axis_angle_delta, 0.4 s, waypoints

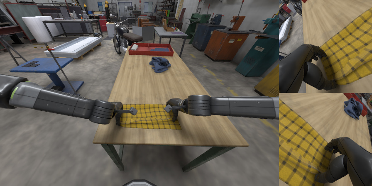R 487 -187 822, 2 0 -100, 99 11 2, 77, tips 16 4 125, 21 93 125, 4 98 125, -13 99 122, -28 99 105. L 466 105 822, 2 0 -100, -100 0 -2, 77, tips 15 -4 125, 21 -93 125, 4 -98 125, -13 -99 122, -28 -96 107. Base. Camera 166 -2 1270, 74 -1 -67, -1 -100 0

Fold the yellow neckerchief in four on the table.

right position: 1.1 0.1 1.4; rotation: 0.08 -0.96 -0.28 0.2; gripper: 4.2; thumb: -0.1 1.7 -0.1; index: 0.0 -2.1 0.0; middle: 0.0 -2.0 0.0; ring: 0.0 -1.8 0.0; little: 0.0 -1.5 0.4
left position: 1.1 0.0 1.4; rotation: -0.85 -0.20 -0.48 0.2; gripper: 4.3; thumb: 0.0 -1.7 -0.1; index: 0.0 2.0 0.0; middle: 0.0 1.9 0.0; ring: 0.0 1.8 0.0; little: 0.0 2.0 0.2
base: 0.0 0.0 0.0
